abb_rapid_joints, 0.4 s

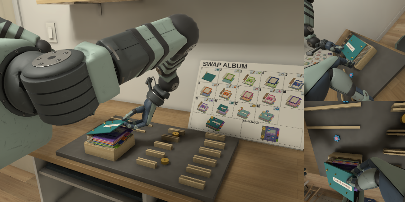R joints 106 21 44 77 30 -62 35, 461 -57 117, -63 75 -19, 11 -16 -98, 0, tips 12 34 104, 17 46 105, 3 44 105, -10 39 102. L joints 124 39 35 106 15 -32 -105, 458 139 126, 0 -1 -100, 1 100 -1, 81, tips 13 11 103, 20 -89 104, 5 -89 105, -8 -34 55. Torso joints 710. Base. Camera -209 -526 470, 83 45 -33, 47 -88 -3
T_ROB_R: MoveAbsJ [106.1,20.8,43.9,76.6,30.1,-61.9,34.9], vmax, fine, tool0;
T_ROB_R: g_MoveTo 0.0;
T_ROB_R: Set_thumb [12.4,33.7,104.2];
T_ROB_R: Set_index [16.7,45.7,105.0];
T_ROB_R: Set_middle [2.8,44.5,105.2];
T_ROB_R: Set_ring [-10.0,39.2,101.6];
T_ROB_L: MoveAbsJ [124.2,38.8,34.7,105.7,14.5,-31.6,-104.5], vmax, fine, tool0;
T_ROB_L: g_MoveTo 80.6;
T_ROB_L: Set_thumb [12.5,10.5,103.2];
T_ROB_L: Set_index [19.9,-89.2,104.3];
T_ROB_L: Set_middle [5.2,-89.5,105.4];
T_ROB_L: Set_ring [-8.4,-33.9,55.1];
Set_torso [709.7];
Set_base [0.0,0.0,0.0];

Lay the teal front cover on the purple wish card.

T_ROB_R: MoveAbsJ [106.1,20.7,43.9,76.5,30.1,-61.9,35.0], vmax, fine, tool0;
T_ROB_R: g_MoveTo 2.5;
T_ROB_R: Set_thumb [12.5,31.6,104.5];
T_ROB_R: Set_index [16.7,47.7,105.4];
T_ROB_R: Set_middle [2.7,47.0,105.6];
T_ROB_R: Set_ring [-10.0,41.2,102.0];
T_ROB_L: Set_thumb [12.6,10.7,103.3];
T_ROB_L: Set_index [19.6,-89.4,103.9];
T_ROB_L: Set_middle [5.3,-90.0,105.3];
T_ROB_L: Set_ring [-8.4,-33.5,54.7];
